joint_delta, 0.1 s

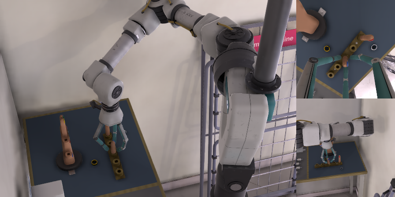R joints 79 58 -107 108 -105 67 25, 410 -236 52, 0 0 -100, -88 -48 0, 32, tips 0 -23 199, 19 11 199, -19 12 200. Torso joints 454. Base. Camera 202 904 1357, 5 -73 -68, -100 -7 0

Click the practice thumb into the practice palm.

R500500500500501500497494t500504500i497498500m504498500 B500500500
